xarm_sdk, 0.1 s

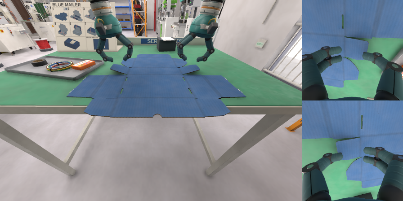R 621 -164 52, 0 13 -99, 0 99 13, 45, tips 0 -30 129, 12 31 130, -12 31 130. L 621 135 51, 0 -13 -99, 0 99 -13, 45, tips 0 31 129, 12 -31 130, -12 -31 130. Base. Head 0 40. Camera 192 0 195, 77 0 -64, 0 -100 0
right.set_servo_cartesian([621.2, -164.4, 52.2, 172.3, 0.0, -180.0])
right.set_gripper_position(302)
right.move_thumb(0.0, -30.5, 128.9)
right.move_index(11.5, 31.5, 130.3)
right.move_middle(-11.5, 31.5, 130.3)
left.set_servo_cartesian([620.8, 135.0, 51.4, -172.6, 0.3, 179.8])
left.set_gripper_position(302)
left.move_thumb(0.0, 30.6, 129.2)
left.move_index(11.5, -31.3, 130.3)
left.move_middle(-11.5, -31.3, 130.3)
base.move(0.0, 0.0, 0.0)
head.move(0.1, 39.9)

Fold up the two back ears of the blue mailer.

right.set_servo_cartesian([621.4, -183.2, 37.5, 169.3, -0.3, -180.1])
right.set_gripper_position(293)
right.move_thumb(0.0, -29.8, 129.0)
right.move_index(11.5, 31.7, 130.0)
right.move_middle(-11.5, 31.7, 130.0)
left.set_servo_cartesian([620.7, 153.8, 36.4, -169.4, 0.3, 179.8])
left.set_gripper_position(293)
left.move_thumb(0.0, 29.9, 129.1)
left.move_index(11.5, -32.2, 130.4)
left.move_middle(-11.5, -32.2, 130.4)
base.move(0.2, -0.1, 0.0)
head.move(0.2, 39.9)
